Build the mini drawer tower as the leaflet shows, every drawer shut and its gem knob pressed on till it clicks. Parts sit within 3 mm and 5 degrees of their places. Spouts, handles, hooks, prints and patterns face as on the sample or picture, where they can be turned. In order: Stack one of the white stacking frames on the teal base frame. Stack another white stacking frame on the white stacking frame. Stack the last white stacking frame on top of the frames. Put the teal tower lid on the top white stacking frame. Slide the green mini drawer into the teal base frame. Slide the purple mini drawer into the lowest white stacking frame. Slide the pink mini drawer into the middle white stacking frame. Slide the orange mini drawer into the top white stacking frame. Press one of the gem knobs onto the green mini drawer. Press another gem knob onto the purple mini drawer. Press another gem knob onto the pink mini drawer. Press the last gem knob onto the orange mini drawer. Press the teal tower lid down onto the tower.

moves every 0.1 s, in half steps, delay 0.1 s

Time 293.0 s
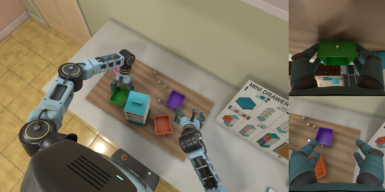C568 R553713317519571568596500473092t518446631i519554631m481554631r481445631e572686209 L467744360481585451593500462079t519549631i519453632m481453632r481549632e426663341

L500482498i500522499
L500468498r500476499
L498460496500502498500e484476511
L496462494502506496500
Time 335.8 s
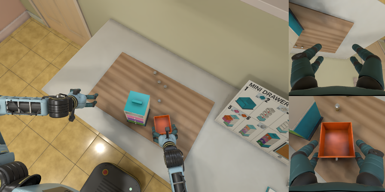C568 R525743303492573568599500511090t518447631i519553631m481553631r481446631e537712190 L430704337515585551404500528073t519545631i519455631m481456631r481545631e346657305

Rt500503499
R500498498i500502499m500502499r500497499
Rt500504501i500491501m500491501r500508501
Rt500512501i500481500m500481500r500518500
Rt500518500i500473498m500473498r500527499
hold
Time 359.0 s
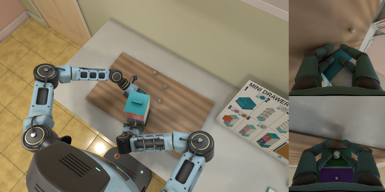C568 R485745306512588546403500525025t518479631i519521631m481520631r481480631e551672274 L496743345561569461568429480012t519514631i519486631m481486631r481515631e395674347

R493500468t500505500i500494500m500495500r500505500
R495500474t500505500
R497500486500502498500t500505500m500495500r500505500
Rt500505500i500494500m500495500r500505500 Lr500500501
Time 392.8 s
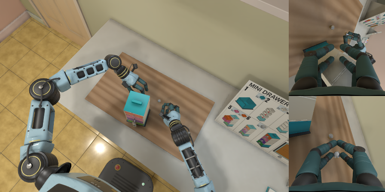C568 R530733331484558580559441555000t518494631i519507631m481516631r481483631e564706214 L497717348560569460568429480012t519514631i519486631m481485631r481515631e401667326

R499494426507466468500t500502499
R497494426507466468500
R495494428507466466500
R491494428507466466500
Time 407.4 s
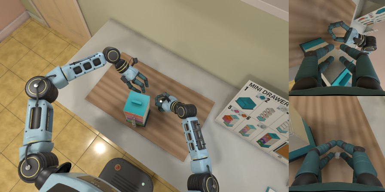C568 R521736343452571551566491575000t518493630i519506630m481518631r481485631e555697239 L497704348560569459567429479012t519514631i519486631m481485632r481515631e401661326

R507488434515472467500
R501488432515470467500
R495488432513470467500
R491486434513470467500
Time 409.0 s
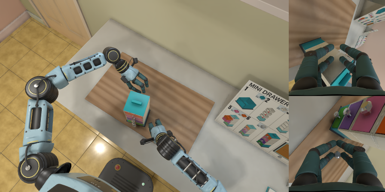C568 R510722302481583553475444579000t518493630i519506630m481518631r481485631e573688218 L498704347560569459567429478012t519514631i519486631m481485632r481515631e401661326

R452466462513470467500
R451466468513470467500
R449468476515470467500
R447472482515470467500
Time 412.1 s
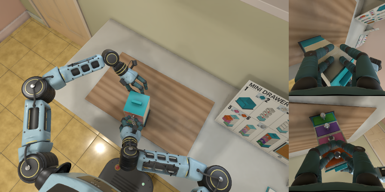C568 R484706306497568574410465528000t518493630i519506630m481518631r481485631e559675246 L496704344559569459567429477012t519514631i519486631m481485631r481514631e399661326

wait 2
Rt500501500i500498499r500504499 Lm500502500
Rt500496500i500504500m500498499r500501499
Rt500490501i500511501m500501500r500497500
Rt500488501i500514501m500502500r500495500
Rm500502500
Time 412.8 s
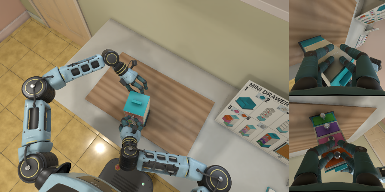C568 R484706306497568574410465528009t518486631i519512631m481518631r481483631e559675246 L496704344559569459567429477012t519514631i519486631m481485631r481514631e399661326

Rt500496500i500506500
hold
Lm500501499
R497498488
R491500474
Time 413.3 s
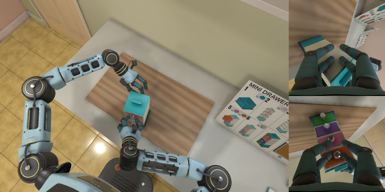C568 R484706306497568574410465528024t518480631i519520631m481520631r481480631e559675246 L496704344559569459567429477012t519514631i519486631m481486631r481514631e399661326

R489500468t500505500i500495500m500495500r500505500
R491500478
Rt500505500i500495500r500505500 Lr500501500
Rt500506500i500495500m500495500r500505500
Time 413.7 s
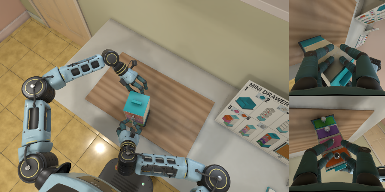C568 R482706302497567574410465528016t518484631i519516631m481516631r481483631e558676246 L496704344559569459567429477012t519514631i519486631m481485631r481514631e399661326

Rt500505500i500495500m500496500r500505500
Rt500506500i500495500m500496500r500505500
Rt500506500i500495500m500495500r500505500 L500498496m500501500
Rt500506500i500495500r500505500
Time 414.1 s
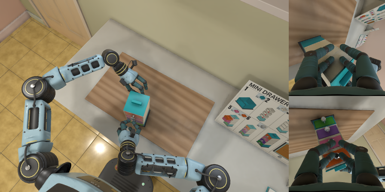C568 R482707302497568574410465528004t518491631i519511631m481512631r481489631e558676247 L496704344559569459567429477012t519514631i519486631m481486631r481515631e399661326

Ri500495500m500495500r500505500
R502498500i500495500m500495500r500505500
R502498504i500498499m500497500r500502500 L500500494
R504498508t500505498i500493497m500495498r500505498 L500500490
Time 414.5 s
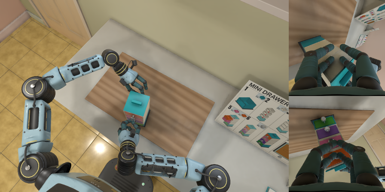C568 R482706303497568574410465528000t518494632i519508632m481507631r481493632e558676247 L496704344559569459567429477012t519514631i519486631m481486631r481515631e399661326

R507500512t500506498 L499502486
R509500516 L499502482r500500501
R509500520502502500500 L497504478498502500500
R511500522r500505498 L497504476
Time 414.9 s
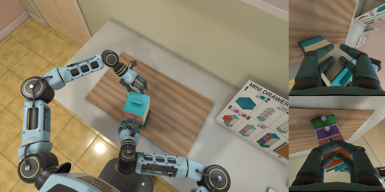C568 R482707303496568573410465528000t518495632i519507632m481508631r481493631e559676246 L496704344560569460567429478012t519514631i519486631m481486631r481515631e398661325

Rt500504498i500494497m500495498 L499506474
R511498520 Lr500499500
Ri500495497
Rt500503498
hold
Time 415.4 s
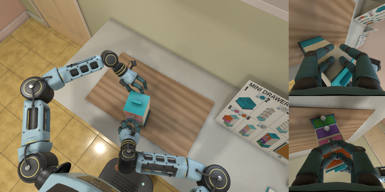C568 R483707304497567574410465527000t518496631i519508631m481509631r481493630e559676246 L496704344561569461567429478012t519514631i519486631m481486631r481515631e397661325

hold
Ri500495498 Lm500500501
hold
Rt500503499
hold
Rt500502499i500496498 L499504474m500499500r500498499
hold
R509500512 L499504478
R506502506 L499506484m500499501
R504500500 L500504490
R500500496 L500500494m500498501r500497500
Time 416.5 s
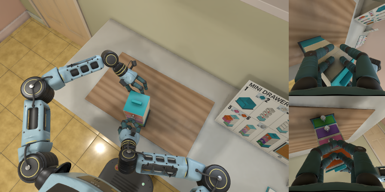C568 R483707304497567574410465527000t518495631i519508631m481509631r481493630e559676246 L496704344560569460567429478012t519514631i519486631m481486631r481515631e398661325

R500498492 L502498498
R497496488 L502496500
R495496482 L502498504
R493494476500500498500t500501498 L502498508
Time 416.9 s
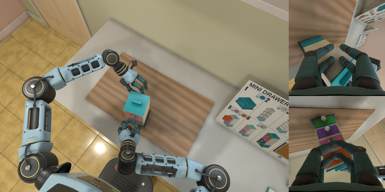C568 R483707303497567574411465528000t518495631i519508631m481507631r481494630e558676247 L497704344559569459567429478012t519514631i519486631m481485631r481514631e399661326

R493482480 L505498516r500501500
R496466490498500496500 L507498520t500505500i500495500m500496500r500506500
R502444508496500492500t500502499 L511500528t500515500i500485500m500486500r500517500
R509426526493500488500e487448519 L513500533r500515500
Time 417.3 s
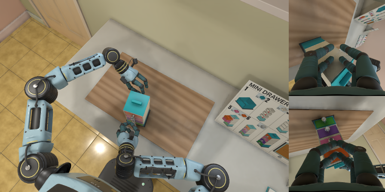C568 R481704300498567574410466528000t518494630i519507630m481507631r481494630e557675248 L497704347559569458567429478014t519515631i519485631m481484632r481514631e401662326

R516416545491498484500 L514500535
R523412563489498482500 L514498535i500495500
R527420575489500480500 L511498534
R529432581487502479500 L511498528e542496498
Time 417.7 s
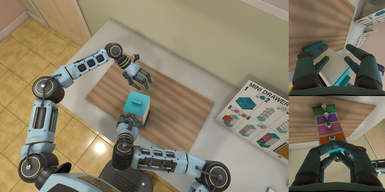C568 R484690307504571570407476529000t518494630i519507630m481507631r481494630e555665251 L499704353559569458567429478041t519529631i519471631m481471632r481529631e408663327

R529454579487502477500 L507498520
R527474573489502476500 L505498514
R523492559491500478500m500496498 L502498508
R516504543493500482500
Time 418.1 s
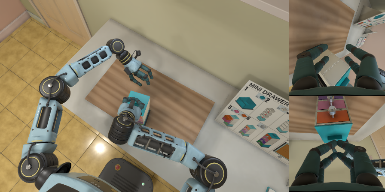C568 R489681322514576564405491531000t518494630i519507630m481507631r481494630e548657255 L501704358559569458567429478042t519529631i519471631m481471632r481529631e414662327

R511508524
Rr500503499
hold
hold
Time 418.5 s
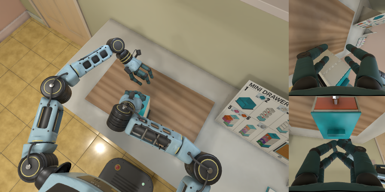C568 R491682328520577561405500531000t518494630i519507630m481507630r481494631e545656257 L501704359559569459567429478042t519529631i519471631m481471632r481529631e414663327

hold
R500506498
R502512498
R502516498
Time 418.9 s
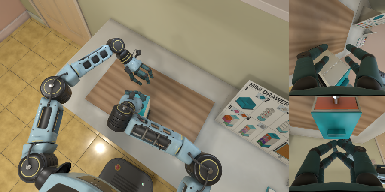C568 R491682328520576561405500531000t518494630i519507630m481507630r481494631e545656257 L501704359559569459567429478042t519529631i519471631m481471632r481529631e414662327

R502516498
R502516498m500497499
R502516498
R502518496
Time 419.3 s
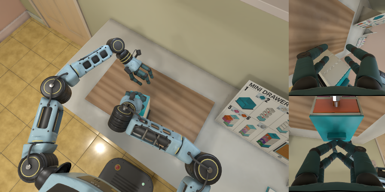C568 R491685328520576561405500532000t518494630i519507630m481507630r481494631e545657257 L501704359559569459567429478042t519529631i519471631m481471632r481529631e414662327

R502524498t500513494i500481490m500481490r500519489
R502528498t500524485i500467476m500466475r500533475
R504530500t501529480i500461467m500461466r500539466
hold
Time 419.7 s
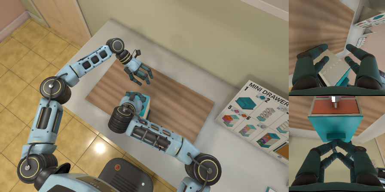C568 R491686328520576562405499532000t518496629i519506629m481506630r481496630e546658257 L501704359559569459567429477042t519529631i519471631m481471632r481529631e415662327

R506528498496500498500m500462467
hold
Ri500461469
Rt501528481
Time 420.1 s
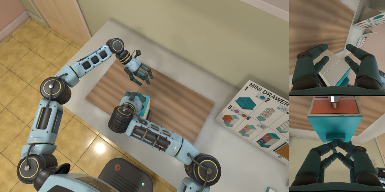C568 R491686328520576562405498532000t518496629i519505628m481505630r481496630e546658257 L501704359559569459567429478042t519529631i519471631m481471632r481529631e415663327

hold
R504520498
R504512498i500461468
R504504498
R504498496
R502490492
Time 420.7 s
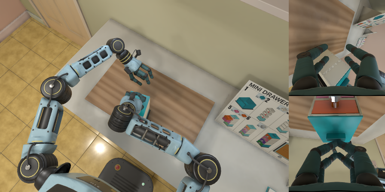C568 R491686328520577561405499532000t518497629i519506629m481505630r481496630e546658257 L501704359559569459567429478042t519529631i519471631m481471632r481529631e415663327

R499482488i500460467
R497478484
R495480480502498500500i500461468m500462468r500537468
R495490480502498502500t500517489i500472480m500473480r500526480
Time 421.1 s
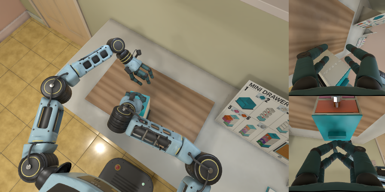C568 R491683326520577561405500532000t518497629i519506629m481505630r481496630e545657257 L501704359559569459567429478042t519529631i519471631m481471632r481529631e415663327

R497496478502498504500t500494499i500498496m500499496r500500496
R495498472502498504500t500478501i500520501m500520501r500479501
R490496462t500477502i500523502m500523502r500476502
R484490449m500519503r500480503
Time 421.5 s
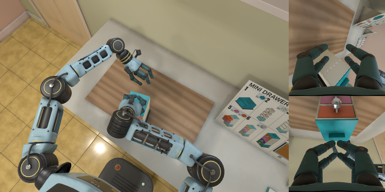C568 R490682323518576562405497530013t518484630i519513629m481513629r481487629e547657256 L501704359559569459567429478042t519529631i519471631m481471632r481529631e414662327

R477486437m500510501e498484498
R477482435498502498500e496466496
R477484437498502496500r500498500e496456494
R482486449498502496500e492456494
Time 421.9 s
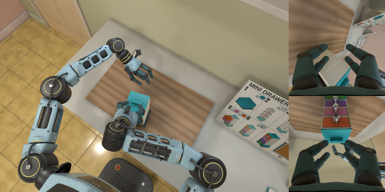C568 R486680313518576562405498531040t518472631i519528631m481528631r481473631e548654255 L501704359559569459567429478042t519529631i519471631m481471632r481529631e414662327

R486490461498502498500e492468496
Re496478496
hold
hold
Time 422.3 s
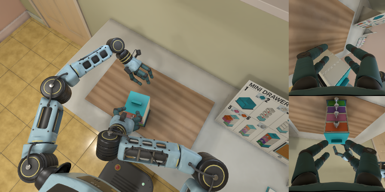C568 R484678307520576562405499532040t518472631i519528631m481528631r481472631e546648254 L501704359559569459567429478042t519529631i519471631m481471632r481529631e414663327

hold
hold
hold
hold
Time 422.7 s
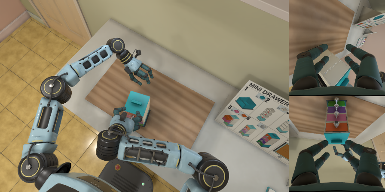C568 R484678307520576561405499532040t518472631i519528631m481528631r481472631e546647254 L501704359559569459567429478042t519529631i519471631m481471632r481529631e414663327

hold
R500500496
hold
hold
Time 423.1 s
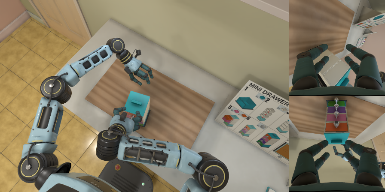C568 R484678307520576561405499532040t518472631i519528631m481528631r481472631e546647254 L501704359559569459567429478042t519529631i519471631m481471632r481529631e414663327

done
